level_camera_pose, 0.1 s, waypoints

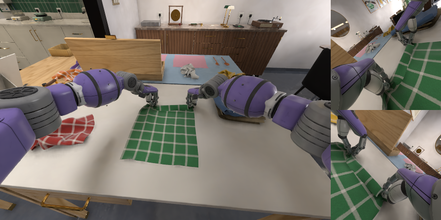R 136 434 516, -2 100 7, -31 -8 95, 0, tips 19 49 121, 24 60 126, 4 52 123, -13 52 122. L -67 433 529, 5 100 6, -62 8 -78, 0, tips 17 -46 122, 21 -60 126, 4 -55 125, -13 -52 122. Base. Head 4 42. Camera 1260, 0 67 74, 100 0 0
R534608379498600507469492595000t500500500i500500500m500500500r500500500 L483608382505600506438508422000t500500500i500500500m500500500r500500500 B500500500 E500500

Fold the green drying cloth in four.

R534608379497600508469491595005t496485504i497497499m500507503r500507500 L483608382505600507438509422006t498511502i500501499m501496500r500493500 B499500500 E500501
